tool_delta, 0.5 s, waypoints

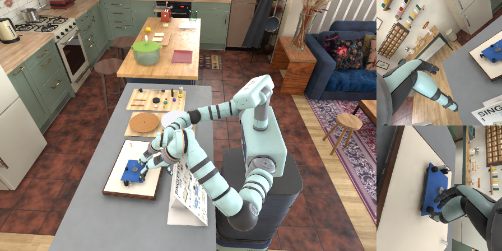R -229 1005 802, -20 89 42, -78 11 -62, 21, tips 13 24 105, 21 61 106, 5 54 106. L -107 699 494, 0 100 1, 99 0 15, 81, tips 13 10 103, 18 -89 104, 3 -90 105. Base. Camera 1089, 1 68 74, 100 -1 0

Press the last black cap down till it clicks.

R501499501500500500480t500509500i499485499m500491499 L500501499501499501500 B500500500
